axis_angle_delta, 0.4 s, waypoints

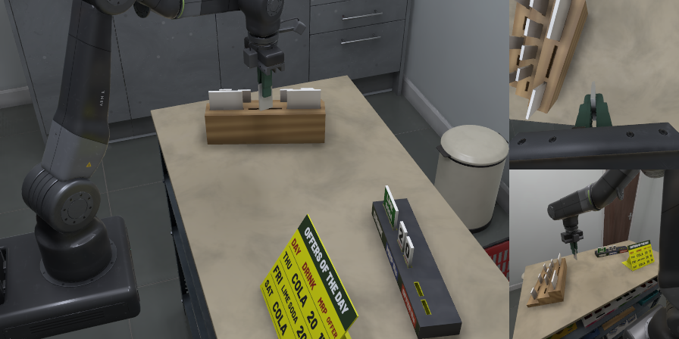R 546 204 218, 0 0 -100, 21 -98 0, 5. Base. Camera 195 -1114 1047, 18 77 -62, 96 -26 -4

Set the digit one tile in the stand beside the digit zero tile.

position: 4.4 -14.0 -1.6; rotation: 0.00 -0.01 1.00 20.3; gripper: 0.0
base: 0.0 0.0 0.0
